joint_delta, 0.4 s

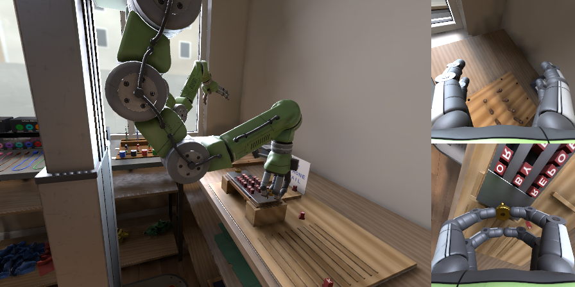R joints -5 -19 41 92 119 149 92, 419 -169 103, 1 0 -100, 85 53 0, 19, tips 18 -17 131, 18 18 131, -18 7 126, -18 -8 127. L joints 42 2 38 101 146 108 -106, 499 572 352, 59 52 -62, 78 -57 26, 126, tips 18 74 147, 18 -74 147, -18 -74 147, -18 74 147. Torso joints 761. Base. Camera 26 -619 425, 36 89 -27, 93 -36 5

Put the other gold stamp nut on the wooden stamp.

R491500486510509490518485t500506497i500491495m500502501r500498501 B500500500
